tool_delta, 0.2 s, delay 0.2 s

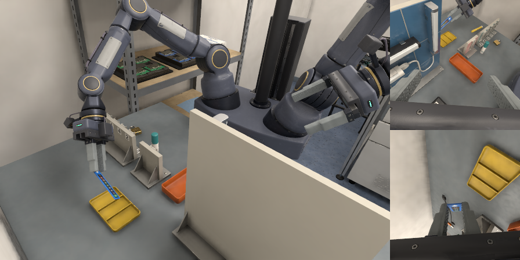R -230 479 491, 21 67 -72, 33 64 69, 21. L 254 266 473, -79 61 11, 7 -8 99, 110. Base. Camera 625, 3 57 82, 100 -6 0

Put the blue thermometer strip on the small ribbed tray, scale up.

R516522518492484529493 L500500500500500500500 B500500500
